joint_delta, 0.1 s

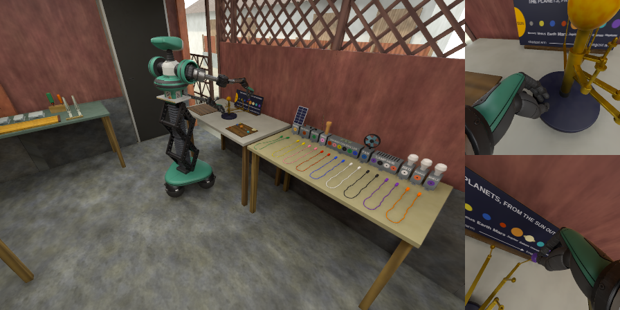R joints 66 38 -67 47 50 -51 38, 664 -399 997, 0 0 -100, 92 -38 0, 0, tips 14 40 125, 17 51 125, 7 44 68, -10 41 60, -21 40 55. L joints 28 -8 -66 58 -18 -46 106, 453 -198 840, 14 -52 -84, -97 -26 0, 6, tips 15 -36 124, 24 -57 125, 6 -58 125, -10 -41 66, -22 -39 60. Torso joints 412. Base. Camera -1256 -1616 1659, 68 51 -53, 60 -80 -1

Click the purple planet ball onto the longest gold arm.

R502533508548503473503500t501494499i499509500m500499506r500500502l500500502 L501494500475501510504507t501500501i500500501m500487506r500500500l500500500 B500500500
